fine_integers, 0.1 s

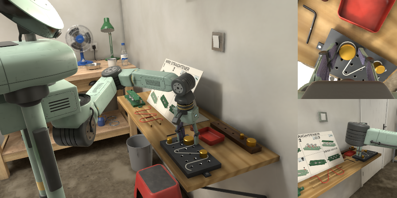R 640 -119 42, 14 3 -99, 23 -97 0, 58. Base. Camera 32 -711 536, 54 76 -35, 80 -60 -6
64036,-11898,4160,-30978,-3668,-2190,5827,0,0,0

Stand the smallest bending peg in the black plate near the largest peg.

64035,-11898,5760,-30970,-3671,-2179,5830,0,18,0
